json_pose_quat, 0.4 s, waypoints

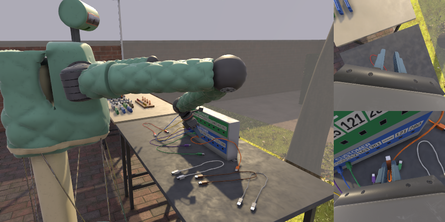R 656 -79 113, 51 -4 -86, -7 -100 1, 13. L 562 510 314, 22 45 -87, 90 -44 0, 24. Base. Camera 151 -1140 590, 28 92 -28, 96 -29 -2
{"right": {"position": [0.656, -0.079, 0.113], "rotation": [0.013, 0.963, -0.030, 0.267], "gripper": 0.013}, "left": {"position": [0.562, 0.510, 0.314], "rotation": [0.138, -0.819, -0.512, -0.218], "gripper": 0.024}, "base": [0.000, 0.000, 0.000]}

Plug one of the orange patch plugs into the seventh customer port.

{"right": {"position": [0.693, -0.056, 0.069], "rotation": [-0.017, 0.962, 0.061, 0.265], "gripper": 0.000}, "left": {"position": [0.562, 0.509, 0.315]}}
